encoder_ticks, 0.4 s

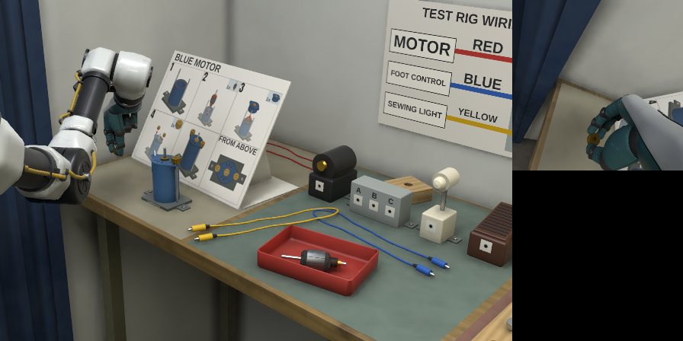R joints 58 1 65 19 -87 -27, 684 -181 968, 1 0 -100, 86 51 1, 11, tips 14 32 124, 24 57 126, 6 59 125, -10 43 56, -22 42 51. Torso joints 329. Base. Camera -664 -590 1477, 92 7 -38, 8 -100 2
2709,2056,2786,2262,1057,1743,11,14,32,124,24,57,126,6,59,125,-10,43,56,-22,42,51,329,0,0,2048

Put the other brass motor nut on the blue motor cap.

2747,2158,2811,2354,980,1727,0,16,46,120,22,49,123,6,53,122,-10,42,56,-21,42,52,329,0,0,2048
